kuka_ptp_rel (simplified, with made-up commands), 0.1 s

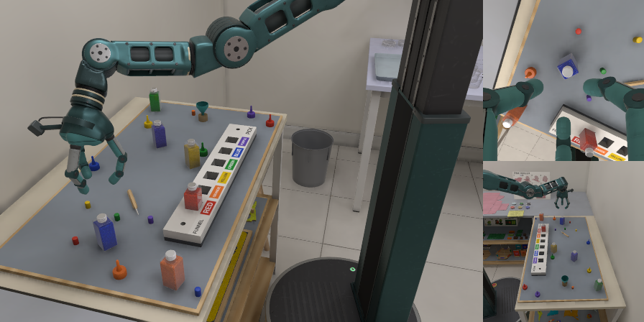R joints -18 56 41 37 -70 121, 648 255 192, 3 8 -100, -32 -94 -9, 53, tips 0 -35 152, 30 17 152, -30 18 152. Torso joints 751. Base. Camera 350 1000 706, 0 -84 -54, -100 1 -1

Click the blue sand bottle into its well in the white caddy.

PTP_REL {A1 0.02, A2 -0.10, A3 0.25, A4 -0.01, A5 -0.12, A6 0.07}
GRIP(53.2)
